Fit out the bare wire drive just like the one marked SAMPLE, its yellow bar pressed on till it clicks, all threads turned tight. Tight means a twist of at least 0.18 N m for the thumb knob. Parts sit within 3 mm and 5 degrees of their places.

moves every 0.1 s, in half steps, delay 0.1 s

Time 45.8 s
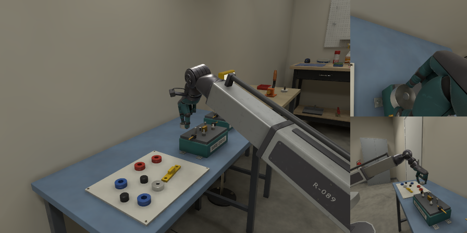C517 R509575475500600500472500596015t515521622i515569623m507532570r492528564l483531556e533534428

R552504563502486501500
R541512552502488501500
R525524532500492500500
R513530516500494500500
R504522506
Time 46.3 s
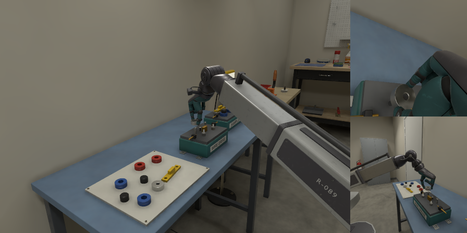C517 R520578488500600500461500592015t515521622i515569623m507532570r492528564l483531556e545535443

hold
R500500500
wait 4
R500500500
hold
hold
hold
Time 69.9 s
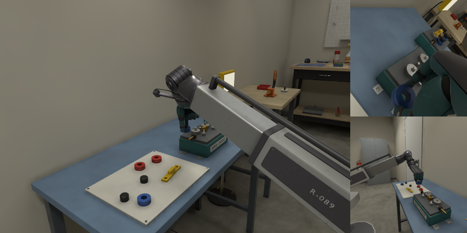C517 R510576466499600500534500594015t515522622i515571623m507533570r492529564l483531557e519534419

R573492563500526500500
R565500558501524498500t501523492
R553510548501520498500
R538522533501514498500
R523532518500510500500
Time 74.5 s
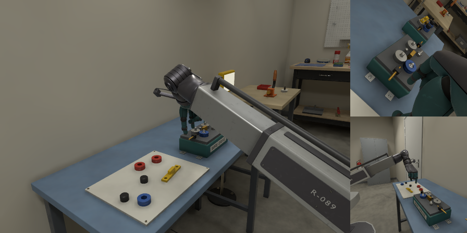C517 R510574452500600500545499589028t515515622i515580623m506536586r491531578l482532569e518534410

R447524415498492499500l500500501
R447526415498492499500
R447524415497492501500
R446524417497492501500
R446524417497492501500
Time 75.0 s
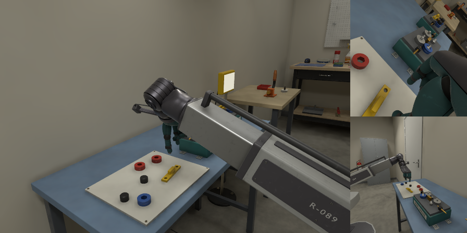C517 R496581429500600501538499592028t515515622i515580623m506536586r491531578l482532570e509539388

R447524415498492499500
R447524415498492499500
R448524417499492502500
R454528424499494502500
R460534435497494501500
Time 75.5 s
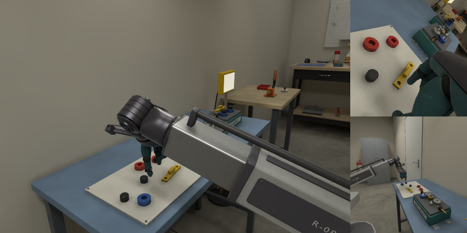C517 R482587405500600501531499595028t515515622i515580623m506536586r491531578l482532570e499545368

R474544459497494501500
R485548479
R496532494
R500512500498498499500
hold
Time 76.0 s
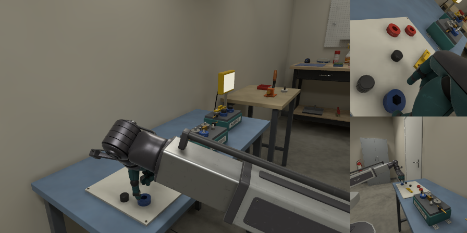C517 R475597395500600500528500596028t515515622i515580623m506536586r491531578l482532570e495553359

hold
R499514502
R499530502
R499534502
R501528503
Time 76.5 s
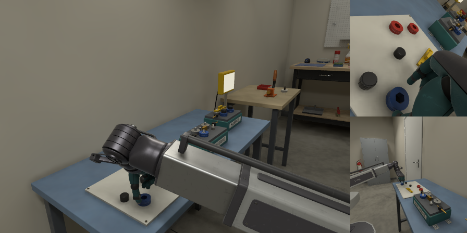C517 R475600395500600500527500596028t515515622i515580623m506536586r491531578l482532570e495556360

R501516503
hold
R501500503
hold
Rt500501500i500497500
Rt500504500i500494500
Ri500494500
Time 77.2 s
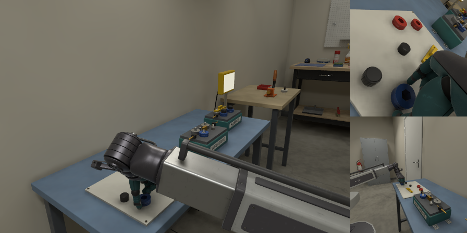C517 R475604395500600500527500596028t515515622i515580623m506536586r491531578l482532570e495559360

Ri500494500
hold
Rt500501500i500496500
Rt500502500i500501500
Ri500502500
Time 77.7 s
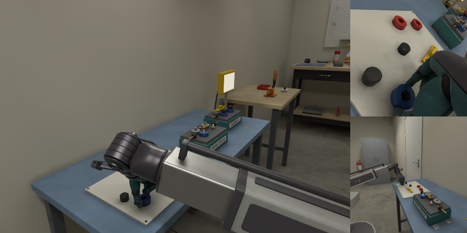C517 R475604395500600500527500596021t515519622i515572623m506536587r491531578l482532570e495559360

Rt500504500
Rt500504499i500494499
Rt501513497i502484498m500498496r500499496l501500498
Rt502521494i503476495l502499496
R501494503t502524493i503476495m500498496r500499496
R502470505m500498496r500499496l502500496
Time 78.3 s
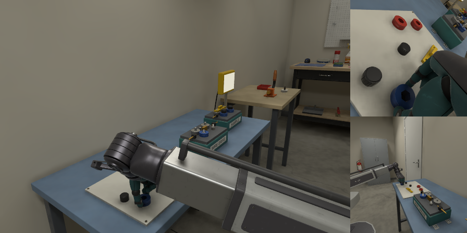C517 R475604395500600500527500596016t515521622i516571623m506535583r491531575l482531567e495559360

R506444511500502500500t502525492m500498496r500499496l502500496
R522434535500504500500i503477494m500499496r500499496l501499496
R538442559500506500500i503476494m501499496r500499496l501499496
R551456580500508500500t502523493m501499496r500499496l500499496
R556468589500508500500m500499496r500499496
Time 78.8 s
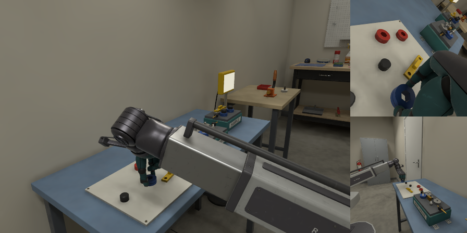C517 R481591404500600500530500595015t515522622i515571623m507533578r492529571l484530561e498549366

R558474594500508500500m500499496r500499496l500500498
R560474595502508501500m500499496r500500496
R561474593502508501500
R561474593500510500500m500500497r500500497l500501499
R558474594501510498500
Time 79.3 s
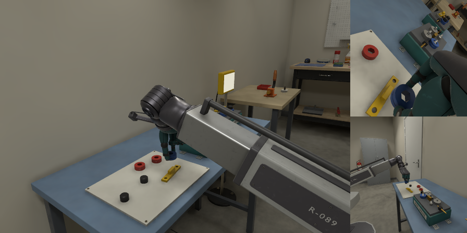C517 R496584428500600499537501593014t515522622i515571623m507532572r492528566l483530558e509542386

R558472594503508499500
R560472595502508501500m500501499r500501498
R561476593500508500500
R560480595501508498500
R560484595503508499500
